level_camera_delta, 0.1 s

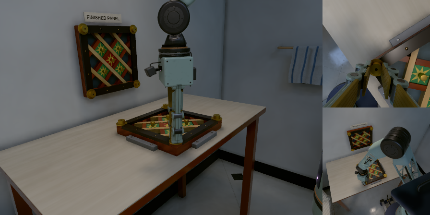R 36 289 661, 0 100 0, -15 0 99, 25. Base. Camera 359, -1 29 96, 100 3 0

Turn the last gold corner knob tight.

R500500500500503500511 B500500500
